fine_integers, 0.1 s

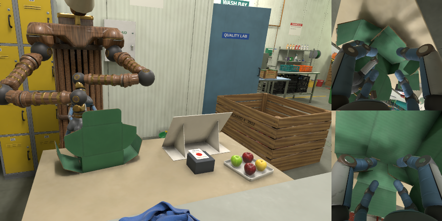R 651 -69 103, 1 0 -100, 94 -33 1, 67, tips 0 -46 179, 46 0 179, -1 41 177, -46 0 179. L 499 -34 185, 51 2 -86, -86 -4 -51, 72, tips 0 46 179, 46 0 179, 0 -46 179, -46 0 178. Base. Camera 1842 -153 682, -86 42 -29, 42 91 5
65092,-6938,10281,25579,18143,50,6719,0,-4570,17856,4583,12,17878,-90,4109,17700,-4602,11,17851,49858,-3400,18488,-19597,18804,-5158,7200,0,4571,17912,4591,-20,17881,-21,-4590,17871,-4600,-35,17845,0,0,0

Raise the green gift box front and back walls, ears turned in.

65154,-6829,9941,25635,18175,-77,7999,0,-4577,17854,4610,9,17882,10,5409,18100,-4612,12,17846,49923,2268,19573,-20079,19121,-4491,7235,0,4544,17905,4599,-21,17875,-21,-4537,17862,-4612,-35,17840,7,2,0
